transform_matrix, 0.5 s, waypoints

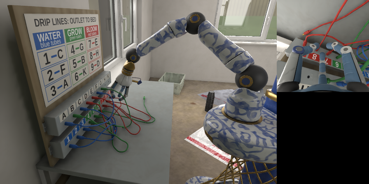R 577 -330 103, 32 -13 -94, 42 91 2, 25, tips 0 -19 147, 17 10 147, -21 10 148. Base. Camera 632 582 529, -17 -90 -40, -98 18 0
matrix: -0.845 0.424 0.325 0.577 0.404 0.905 -0.131 -0.330 -0.349 0.021 -0.937 0.103; gripper: 0.025; thumb: 0.000 -0.019 0.147; index: 0.017 0.010 0.147; middle: -0.021 0.010 0.148
base: 0.000 0.000 0.000

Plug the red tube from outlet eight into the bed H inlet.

matrix: -0.650 0.748 0.135 0.507 0.749 0.660 -0.054 -0.282 -0.129 0.066 -0.989 0.089; gripper: 0.023; index: 0.017 0.009 0.146; middle: -0.016 0.010 0.147
